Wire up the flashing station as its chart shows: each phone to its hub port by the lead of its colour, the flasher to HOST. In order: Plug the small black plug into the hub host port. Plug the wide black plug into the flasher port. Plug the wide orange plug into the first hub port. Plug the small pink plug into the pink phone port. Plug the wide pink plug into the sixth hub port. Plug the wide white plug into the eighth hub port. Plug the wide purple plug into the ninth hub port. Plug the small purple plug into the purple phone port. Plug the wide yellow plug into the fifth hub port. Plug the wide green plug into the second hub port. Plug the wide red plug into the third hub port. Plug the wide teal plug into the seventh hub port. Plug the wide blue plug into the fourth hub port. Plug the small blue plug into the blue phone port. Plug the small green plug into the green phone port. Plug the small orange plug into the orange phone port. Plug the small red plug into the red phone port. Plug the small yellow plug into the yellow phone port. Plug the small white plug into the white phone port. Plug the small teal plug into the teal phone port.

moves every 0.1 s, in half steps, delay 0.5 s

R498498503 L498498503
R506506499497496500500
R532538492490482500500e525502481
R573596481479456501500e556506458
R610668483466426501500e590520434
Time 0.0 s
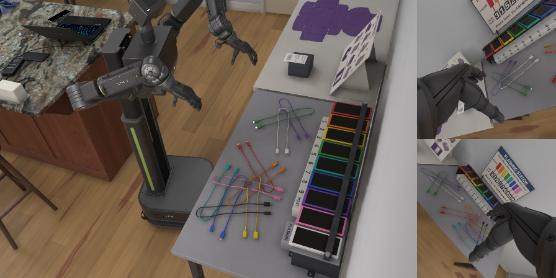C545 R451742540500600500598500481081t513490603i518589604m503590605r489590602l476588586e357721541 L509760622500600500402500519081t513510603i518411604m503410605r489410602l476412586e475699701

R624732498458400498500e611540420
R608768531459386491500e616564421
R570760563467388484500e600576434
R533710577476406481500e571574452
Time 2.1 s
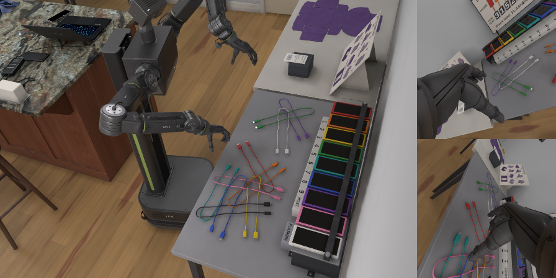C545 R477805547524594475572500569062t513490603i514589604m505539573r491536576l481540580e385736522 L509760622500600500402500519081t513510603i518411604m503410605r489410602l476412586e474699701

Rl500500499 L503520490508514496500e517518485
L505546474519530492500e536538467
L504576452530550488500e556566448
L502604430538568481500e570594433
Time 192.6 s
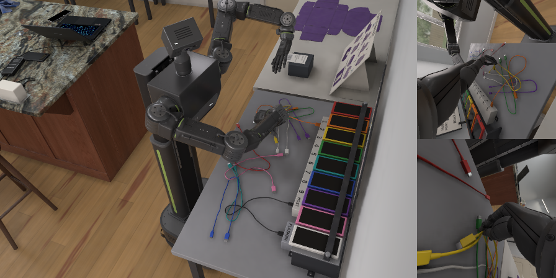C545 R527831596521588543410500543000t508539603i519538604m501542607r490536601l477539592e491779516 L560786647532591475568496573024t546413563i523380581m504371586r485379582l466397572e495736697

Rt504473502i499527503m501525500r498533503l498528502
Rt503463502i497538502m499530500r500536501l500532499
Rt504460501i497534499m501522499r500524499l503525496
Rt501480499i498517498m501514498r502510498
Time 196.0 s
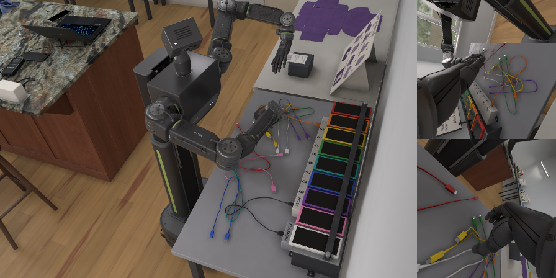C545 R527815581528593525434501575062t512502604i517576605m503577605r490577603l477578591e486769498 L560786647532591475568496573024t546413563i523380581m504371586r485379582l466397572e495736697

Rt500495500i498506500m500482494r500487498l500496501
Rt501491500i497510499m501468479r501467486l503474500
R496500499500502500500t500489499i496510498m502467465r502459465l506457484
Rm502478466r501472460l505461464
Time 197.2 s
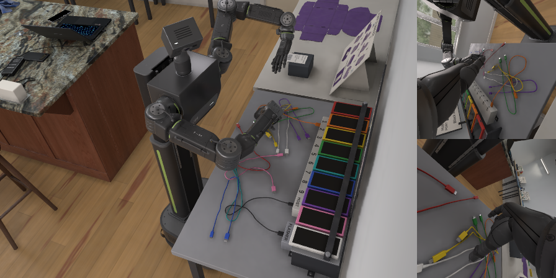C545 R527815581528593524434500575061t513490603i513589604m505537563r491533556l482532551e485769498 L560786647532591475568496573024t546413563i523380581m504371586r485379582l466397572e495736697

Lt468576535i493524515m502574465r506578475l514566490
Lt454563520m504537459r505551457l512552468
Lt459540506r503517467l510523469
Lt478520497i500503501l505503484
Lt491509498r500500495l502500494
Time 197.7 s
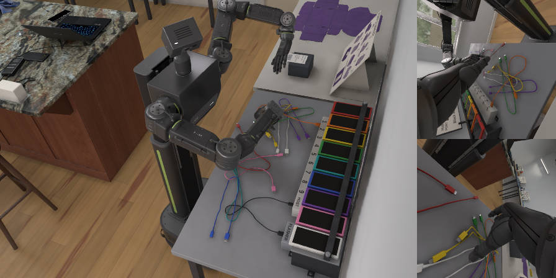C545 R527815581528593524434500575061t513489603i513589604m505537562r491534556l482533550e485769498 L560786647532591475568496573023t563434577i518391592m502406604r486399597l468406579e495736697

R499500494500504500500t500505501i500491500 Lt496504499l501500496
R505506484498512503500t500509500i500485493
R515514468495524506500t500511496i500484489 Lr500500499l500500499
R524524447494538511500t500513489i500488488
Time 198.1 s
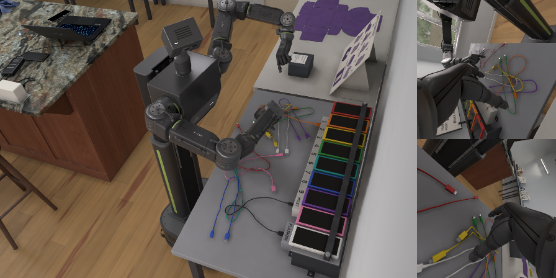C545 R527815581528593524434500575061t513489603i513589604m505537562r491533556l482533550e485769498 L560786647532591475568496573056t519505605i512410603m505463564r492466560l481467555e495736697

R529526437493548512500t500512487i501490493
R529522437493546512500t500511490i501490497e484494475
R524516447494538511500t501511495i501490499e488492480
R517510462497528508500t501510498i501495500e493490487
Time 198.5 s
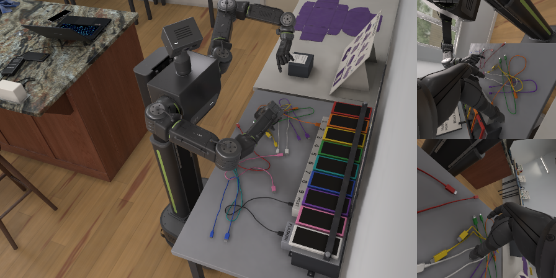C545 R528815579528593523437500578048t513496604i513576601m505537562r491534556l482533550e485769496 L560786647532591475568496573061t513511603i513411604m505463563r492466556l482468550e495736697

R513510467498524506500t501504499i501496500
R516510464497528508500t500501500i500498500
R521520453497538510500
R527534443496548515500t500502500
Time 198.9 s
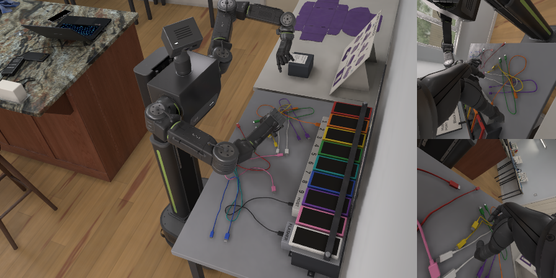C545 R533819569526596512458500591026t513511591i514563591m505537562r491534556l482533550e482768492 L560786647532591475568496573061t513511603i513411604m505463563r492466556l482467550e495736697

R526542444498550516500t500504500
R520542455499544514500t500502500i500498500
R511532470498532509500t501508498i502491497m500500498r500501498l500500498
R504520485499518504500t500501500i500499500m500499500r500501500l501500500
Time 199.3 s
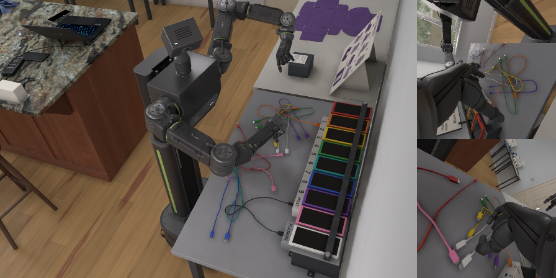C545 R536821563523597507473500596017t514518590i514557591m505537562r491534556l482533550e480768490 L560786647532591475568496573061t513511603i513411604m505463563r492466556l482467550e495736697

Rt500501501i499502501m500500501
Rt500498501i499505502r500500501l500500501
hold
Ri500501500
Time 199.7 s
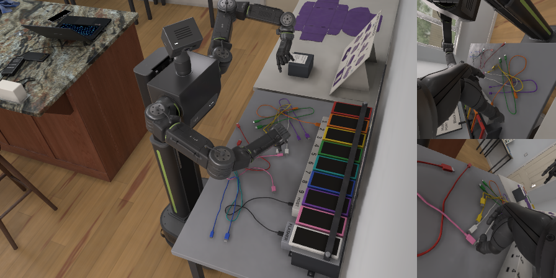C545 R540828554515599500500500600014t514520590i514556591m505537562r491534556l482533550e478770488 L560786647532591475568496573061t513511603i513411604m505463563r492466556l482467550e495736697

hold
hold
hold
hold
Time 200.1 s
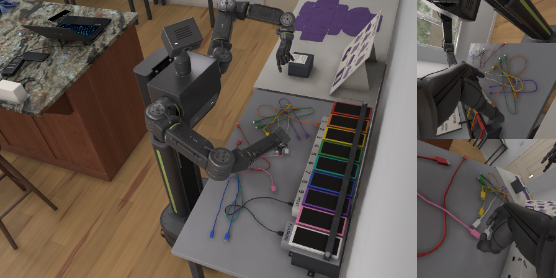C545 R541830553514599499505500600012t514522591i514557592m505537563r491534555l482533550e478770488 L560786647532591475568496573061t513511603i513411604m505463563r492466556l482467550e495736697

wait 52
R503524500521496499500
R507548498540494498500
R505560497540494498500e476588514
R502552497
R498534499
hold
hold
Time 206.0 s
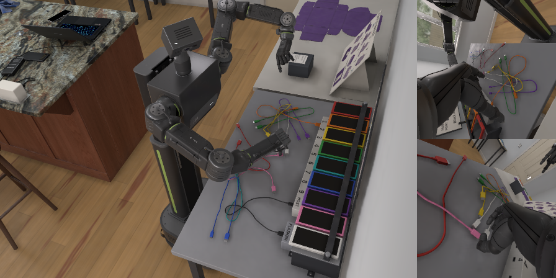C545 R541833554514599508503491600012t514522590i514557592m505537563r491534555l482533550e476776488 L560786647532591475568496573061t513511603i513411604m505463563r492466556l482467550e495736697

hold
hold
Rt501500502i500498500
Rt501504501i501495500
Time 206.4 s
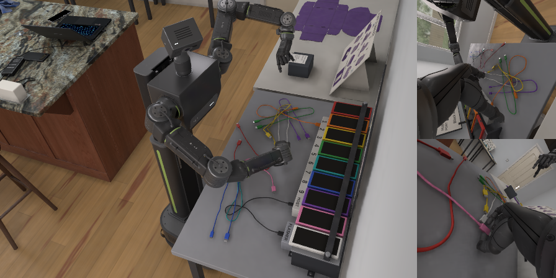C545 R542839554514597519502481598012t514522590i514557592m505537563r491534555l482533550e474783490 L560786647532591475568496573061t513511603i513411604m505463563r492466556l482467550e495736697

hold
Ri501495500
Ri500495500
Rt500501501i500495500
Rt500500501i500499500
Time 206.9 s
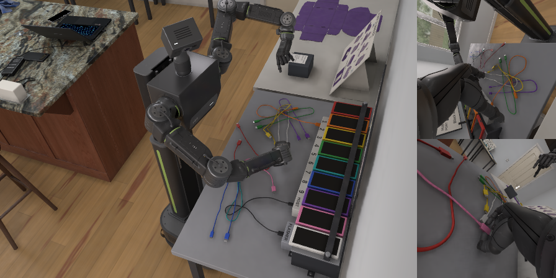C545 R542840553514597519502481598010t514523590i515555592m505537563r491534555l482533550e474783490 L560786647532591475568496573061t513511603i513411604m505463563r492466556l482467550e495736697

Rt501505498i501493496m500500499r500500499l501500499
Rt502515492i503484488m500500497r500500497l501500498
Rt504523486i506478482
Ri505479483m500500497l501500498
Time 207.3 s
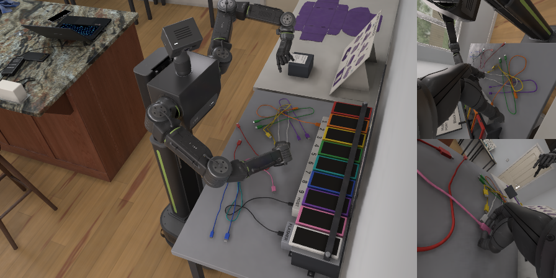C545 R542840553514597519502481598004t514527589i515550592m505537563r491534555l482533550e474783490 L560786647532591475568496573061t513511603i513411604m505463563r492466556l482467550e495736697

Rt504523486i505478483m500500497r500500498l501500498
Rr500500498
Rm500500497r500500498l500500498
hold
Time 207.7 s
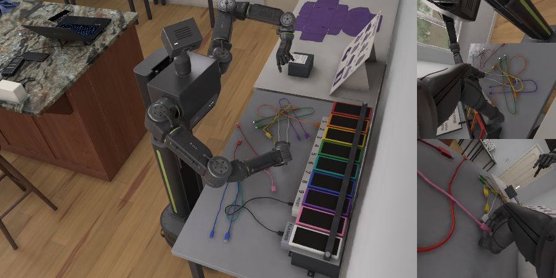C545 R542840554514597519502481598001t514528588i516548591m505537560r492534553l482533549e474783490 L560786647532591475568496573061t513511603i513411604m505463563r492466556l482467550e495736697

Rm500500497r500500498l500500498
hold
hold
Rt505523484m500501498r500501498l500501499
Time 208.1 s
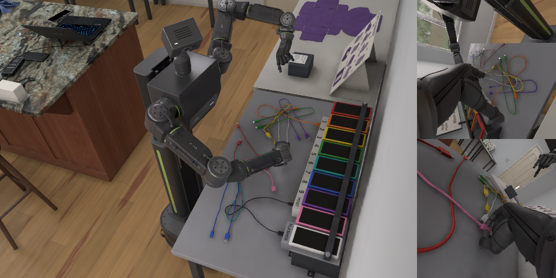C545 R542840554514597519502481598001t514529589i516547591m505537556r492534551l482533546e474783490 L560786647532591475568496573061t513511603i513411604m505463563r492466556l482467550e495736697

hold
hold
hold
Rr500501499l500501499
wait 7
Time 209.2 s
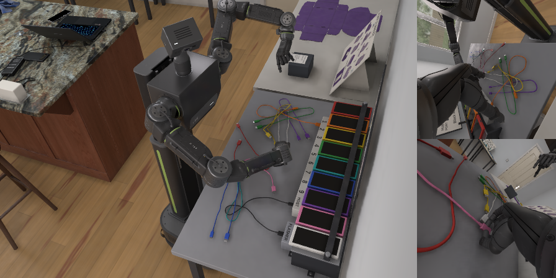C545 R542840554514597519502481598001t514529589i516548591m505538553r492536547l482535543e474783490 L560786647532591475568496573061t513511603i513411604m505463563r492466556l482467550e495736697

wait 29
R497480500497500498500
R494458501493498492500
R481428495490492484500
R462408490490486477500t505520486i505481486r499501499e475438447 L496498499
R442390483489482471500t504517489i503486491m500500499l500501499
R429382477492480468500t504519487i503486491
R424378471492484471500t503521484i504484490
R420376465492488471500t503523482i504482488l500499500e428426436
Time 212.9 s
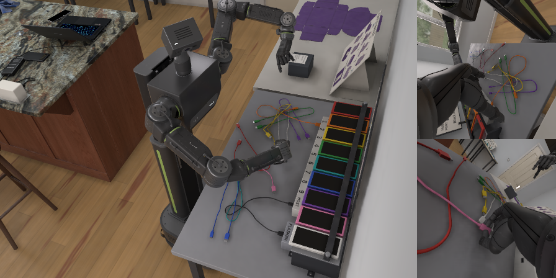C545 R542835553517597516500484599001t514529591i516547591m505538553r492536547l482535543e474780487 L560786647532592475568496573061t513511603i513411604m505463563r492466556l482467550e495736697

R420376463493492474500t504525479i505481486m500500501
R418374461493494477500
R418374461493498477500
R421374461493498477500t503525478e406436461
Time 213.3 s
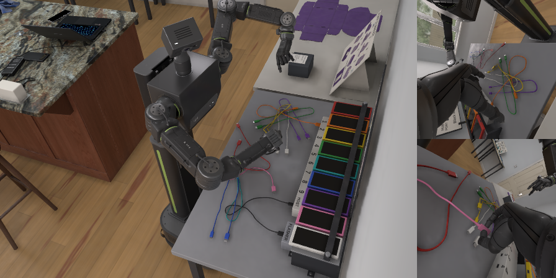C545 R532816550533594513488490599001t516528591i516546590m506538552r491536546l481536542e465769476 L560786647532591475568496573061t513511603i513411604m505463563r492466556l482467550e495736697

R424374463497498475500
R429374464500498474500
R436374468504498472500
R442374470505498471500
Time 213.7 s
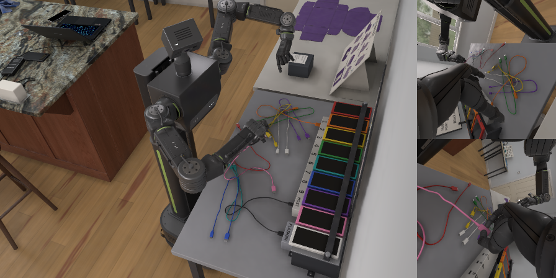C545 R520795544546588510484497599001t516528591i516545590m506538553r491536546l481535542e451757467 L560786647532591475568496573061t513511603i513411604m505463563r492466556l482467550e495737697

R448374472506498469500e417474493
R451372474506498467500e421476497
R455372477507498465500e424478499
R456370478507498465500
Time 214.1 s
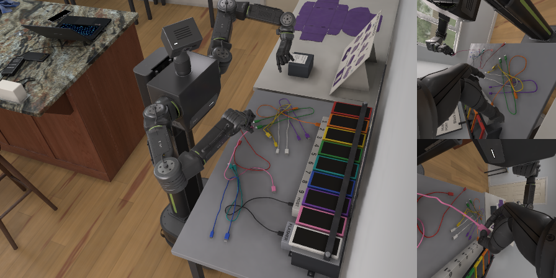C545 R509774538559580510483500599001t516528591i516546591m506538553r491536546l481535542e435749462 L560786647532591475568496573061t513511603i513411604m505463563r492466556l482467550e495736697

R456372478507500465500
R459372478507500465500t503525476i504481487
R462376480507500465500
R465378483506498467500e472484506
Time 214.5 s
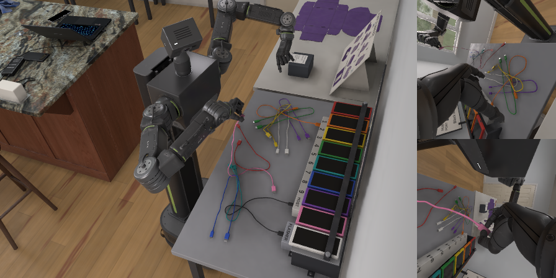C545 R501752533573567513483501598001t516528592i516546590m506538553r491536546l481535542e422745461 L560786647532591475568496573061t513511603i513411604m505463563r492466556l482467550e495736697

R473382486506498469500e483480505
R477386490507500472500
R482390494505500474500
R487396494504500475500
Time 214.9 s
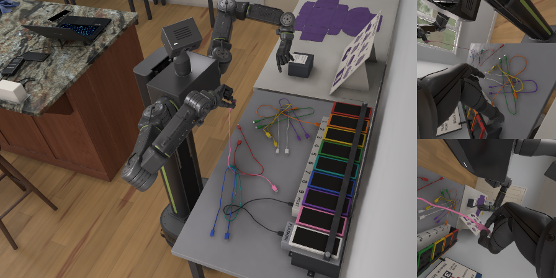C545 R495731530585551515483500598001t516528591i516546591m506538553r491536546l481535542e413743462 L560786647532591475568496573061t513511603i513411604m505463563r492466556l482467550e495736697

R489398494504500475500
R491400495506500477500e519472505
R492400497506500477500i504482488e519466508
R491400498504500478500
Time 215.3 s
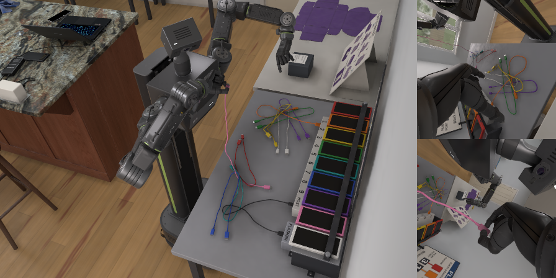C545 R492712528592536516482500598001t516528591i516546591m506538553r491536546l481535542e412739462 L560786647532591475568496573061t513511603i513411604m505463563r492466556l482467550e495736697

R491400498504500478500
R491400498504500478500
R491402498504500478500e526464513
R492402497503500477500e523464513
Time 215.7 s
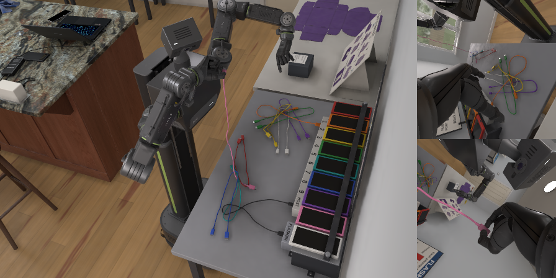C545 R491694527596523517482500598001t516528591i516546591m506538553r491536546l481535542e416734463 L560786646532591475568496573061t513511603i513411604m505463563r492466556l482467550e495736697

R492414497504500478500e520466513
R493428499504500482500
R493454499
Rt502525475i504482489
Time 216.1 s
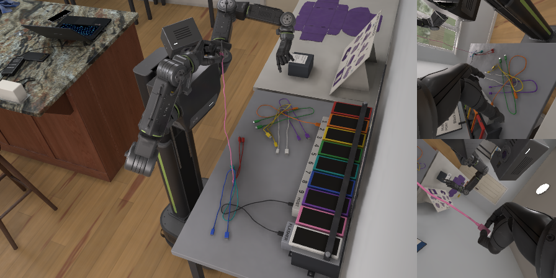C545 R490677527598512518482500598001t516528591i516546591m506538553r491536546l481535542e421728465 L560786647532591475568496573061t513511603i513411604m505463563r492466556l482467550e495736697

R496490499501500496500
hold
hold
R497500500
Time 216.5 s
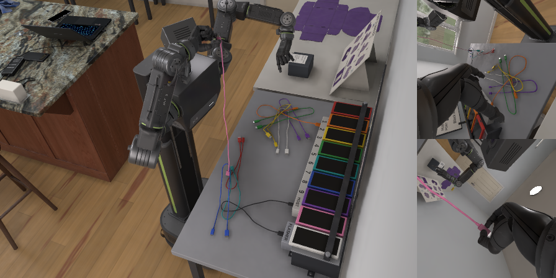C545 R490665526598502518482500598001t516528591i516546591m506538553r491536546l481535542e424723467 L560786647532591475568496573061t513511603i513411604m505463563r492466556l482467550e495736697

hold
hold
hold
hold
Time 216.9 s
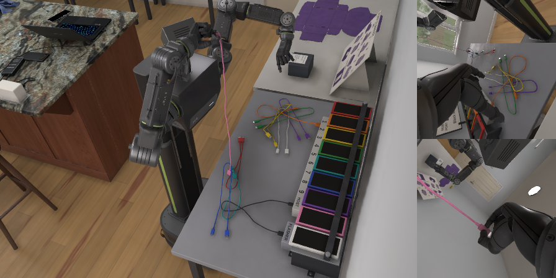C545 R490663526598500518482500598001t516528591i516546591m506538553r491536546l481535542e424723467 L560786646532591475568496573061t513511603i513411604m505463563r492466556l482467550e495736697

hold
hold
hold
hold
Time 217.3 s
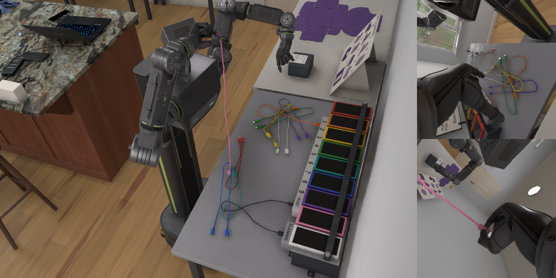C545 R490664526598500518482500598001t516528591i516546591m506538553r491536546l481535542e424723467 L560786647532591475568496573061t513511603i513411604m505463563r492466556l482467550e495736697

hold
hold
hold
hold
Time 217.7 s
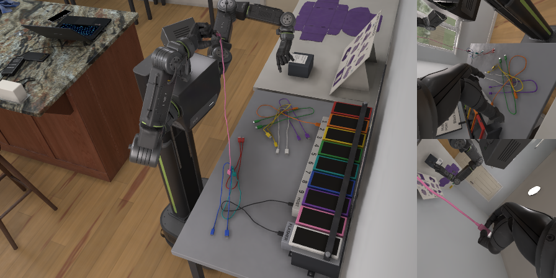C545 R490664526598500518482500598001t516528591i516546591m506538553r491536546l481535542e424723467 L560786647532591475568496573061t513511603i513411604m505463563r492466556l482467550e495736697

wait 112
Rt501524475
hold
hold
hold
hold
hold
hold
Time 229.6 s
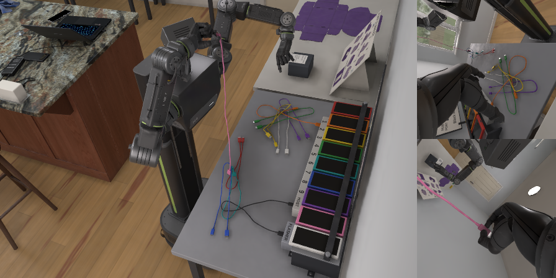C545 R490664526598500518482500598001t516528591i516546591m506538553r491536546l481535542e424723467 L560786647532591475568496573061t513511603i513411604m505463563r492466556l482467550e495736697

hold
hold
hold
hold
